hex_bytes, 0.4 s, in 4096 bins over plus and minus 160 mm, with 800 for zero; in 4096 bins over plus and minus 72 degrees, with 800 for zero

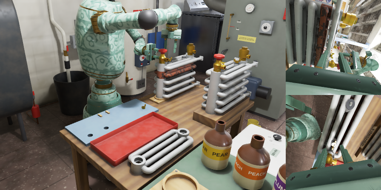R 166 332 1359, -1 100 0, 98 1 -19, 42. L 128 398 1513, 69 -1 -72, 1 -100 2, 34. Base. Camera 631, 1 42 91, 100 -2 0

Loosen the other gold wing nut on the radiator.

7F880998F8017FF80F9EC800800800800800800B0D800800800
